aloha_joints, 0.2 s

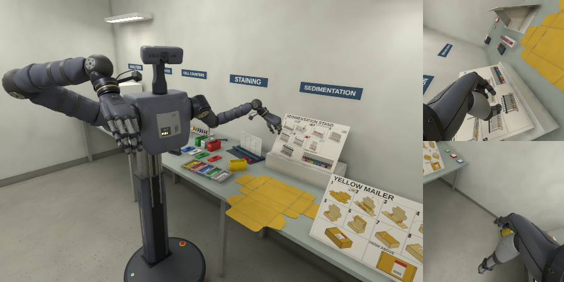R joints 9 120 21 118 109 -69 37, 424 -331 533, 0 0 -100, 100 0 0, 96, tips 15 -12 123, 21 106 124, 4 106 125, -13 107 122, -28 104 102. L joints -44 45 76 107 65 -69 -38, 270 703 296, 7 46 -89, -100 0 -8, 13, tips 15 -27 124, 15 -67 125, 6 -43 74, -10 -40 66, -21 -39 59. Torso joints 815. Base. Camera 1035 -577 777, -68 64 -36, 68 74 2
[-0.770, 0.779, 1.328, 1.875, 1.132, -1.199, -0.671, 0.13, 0.015, -0.027, 0.124, 0.015, -0.067, 0.125, 0.006, -0.043, 0.074, -0.010, -0.040, 0.066, -0.021, -0.039, 0.059, 0.155, 2.092, 0.358, 2.067, 1.902, -1.201, 0.652, 1.00, 0.015, -0.012, 0.123, 0.021, 0.106, 0.124, 0.004, 0.106, 0.125, -0.013, 0.107, 0.122, -0.028, 0.104, 0.102, 0.815, 0.000, 0.000, 0.000]

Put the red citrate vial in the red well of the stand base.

[-0.769, 0.781, 1.327, 1.874, 1.131, -1.199, -0.670, 0.14, 0.015, -0.027, 0.124, 0.015, -0.067, 0.125, 0.006, -0.043, 0.074, -0.010, -0.040, 0.066, -0.021, -0.039, 0.059, 0.152, 2.093, 0.359, 2.065, 1.903, -1.199, 0.652, 1.00, 0.015, -0.012, 0.123, 0.021, 0.106, 0.124, 0.004, 0.106, 0.125, -0.013, 0.107, 0.122, -0.028, 0.104, 0.102, 0.814, 0.062, 0.000, 0.006]
